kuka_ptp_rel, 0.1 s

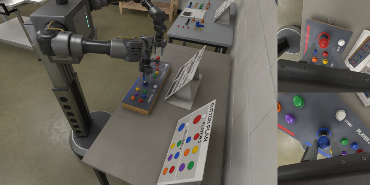R joints 84 -1 -107 79 -72 -3 138, 501 -5 112, 0 0 -100, 55 -83 0, 32. L joints 99 24 -127 82 -57 13 -138, 590 260 156, 0 0 -100, 96 -30 0, 46. Torso joints 883. Base. Camera 540 -949 907, -7 71 -70, 100 8 -1

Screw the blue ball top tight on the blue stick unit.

R: PTP_REL {A1 -0.01, A2 0.08, A3 0.03, A4 0.16, A5 0.06, A6 -0.03, A7 -0.06}
R: GRIP(46.1)
